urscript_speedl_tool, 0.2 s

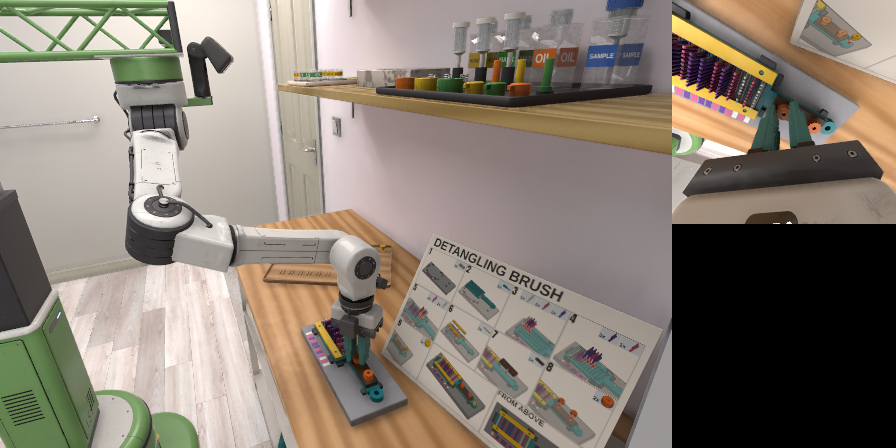R 24 563 634, 0 100 0, 89 0 -46, 18. Base. Camera 620, -1 38 92, 100 4 0

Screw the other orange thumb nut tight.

speedl(in_tool([0.000, 0.000, 0.000, 0.00, 0.00, 1.05]), a=5)
rq_move(166)
set_base([0.000, 0.000, 0.00])
